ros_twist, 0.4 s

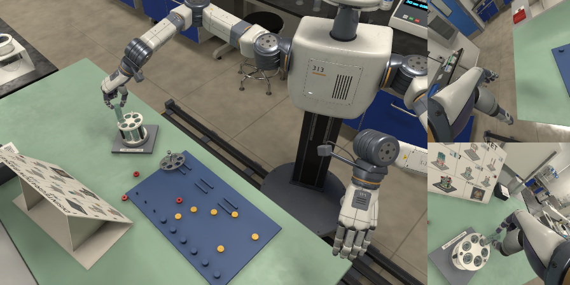R 344 -704 184, 4 -9 -100, 63 -77 9, 9, tips 14 30 124, 16 64 125, 7 45 63, -10 43 56, -22 42 51. L 608 112 230, 0 0 -100, -100 0 0, 96, tips 15 12 123, 21 -106 124, 4 -106 125, -13 -107 122, -28 -104 102. Base. Camera 1084 14 1008, -61 -28 -74, -37 93 -6

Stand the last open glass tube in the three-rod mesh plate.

right_twist: {linear: {x: 0.000, y: 0.000, z: 0.011}, angular: {x: 0.00, y: -0.01, z: 0.00}}
right_gripper: {position: 0.000}
right_thumb: {thumb_x: 0.000, thumb_y: 0.000, thumb_z: 0.000}
right_index: {index_x: 0.000, index_y: 0.000, index_z: 0.000}
right_middle: {middle_x: 0.000, middle_y: 0.000, middle_z: 0.000}
right_ring: {ring_x: 0.000, ring_y: 0.000, ring_z: 0.000}
right_little: {little_x: 0.000, little_y: 0.000, little_z: 0.000}
left_twist: {linear: {x: 0.000, y: 0.000, z: 0.000}, angular: {x: 0.00, y: 0.00, z: 0.00}}
left_gripper: {position: 0.096}
left_thumb: {thumb_x: 0.000, thumb_y: 0.000, thumb_z: 0.000}
left_index: {index_x: 0.000, index_y: 0.000, index_z: 0.000}
left_middle: {middle_x: 0.000, middle_y: 0.000, middle_z: 0.000}
left_ring: {ring_x: 0.000, ring_y: 0.000, ring_z: 0.000}
left_little: {little_x: 0.000, little_y: 0.000, little_z: 0.000}
cmd_vel: {linear: {x: 0.000, y: 0.000}, angular: {z: 0.000}}
